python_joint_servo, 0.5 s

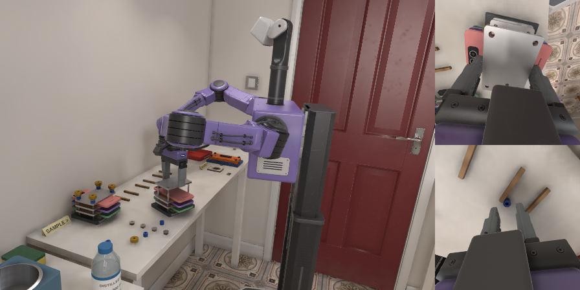R joints 111 36 52 98 -54 -74 43, 515 -173 53, 0 0 -100, 51 -86 0, 29. L joints 106 44 72 122 -55 -95 -22, 400 118 114, -1 1 -100, -81 58 1, 79. Torso joints 739. Base. Camera 123 1192 566, 11 -96 -27, -99 -13 6
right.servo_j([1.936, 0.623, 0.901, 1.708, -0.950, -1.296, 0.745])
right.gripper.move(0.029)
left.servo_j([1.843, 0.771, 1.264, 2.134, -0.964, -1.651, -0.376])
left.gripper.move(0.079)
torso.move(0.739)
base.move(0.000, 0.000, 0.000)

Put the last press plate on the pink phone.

right.servo_j([1.937, 0.624, 0.901, 1.710, -0.951, -1.296, 0.746])
left.servo_j([1.784, 0.770, 1.256, 2.131, -1.039, -1.623, -0.378])
left.gripper.move(0.070)
